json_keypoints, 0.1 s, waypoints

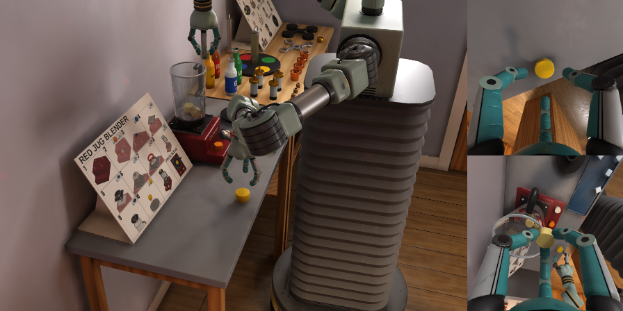R 548 -24 362, -1 0 -100, -97 26 1, 25, tips 0 -20 146, 18 10 146, -18 10 146. L 348 273 90, 0 0 -100, 0 -100 0, 64, tips 0 40 146, 35 -20 147, -34 -20 146. Base. Camera 57 1598 1084, 19 -81 -56, -97 -23 0
{"right": {"points": [549.0, -23.7, 481.8, 570.0, -29.7, 361.6, 526.2, -18.0, 361.9], "thumb": [0.0, -20.3, 146.2], "index": [18.1, 10.5, 146.3], "middle": [-18.2, 10.1, 145.8]}, "left": {"points": [348.8, 273.2, 209.8, 348.5, 231.4, 89.8, 348.1, 315.3, 89.9], "thumb": [0.0, 40.0, 146.0], "index": [34.8, -20.5, 146.9], "middle": [-34.2, -19.5, 146.1]}, "base": [0.0, 0.0, 0.000]}

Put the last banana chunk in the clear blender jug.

{"right": {"points": [597.0, 29.0, 461.8, 611.7, 25.2, 341.8, 582.4, 33.0, 341.8], "thumb": [0.0, -10.3, 141.2], "index": [6.1, 2.5, 139.3], "middle": [-6.2, 4.1, 139.8]}, "left": {"points": [348.6, 273.2, 209.8, 348.4, 231.8, 89.8, 348.0, 314.8, 89.8], "thumb": [0.0, 39.5, 145.8], "index": [34.2, -20.4, 146.1], "middle": [-34.5, -19.7, 146.2]}, "base": [0.6, 0.0, 0.000]}
